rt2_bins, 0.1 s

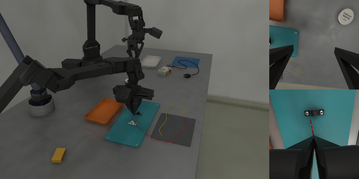R 398 -11 886, 2 -2 -100, 98 -19 3, 0. L 370 209 1029, 2 2 -100, 6 100 2, 66. Camera 520 -700 1343, -15 88 -45, 99 17 0

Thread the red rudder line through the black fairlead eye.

0 128 129 127 129 128 124 255 128 128 128 128 128 128 0
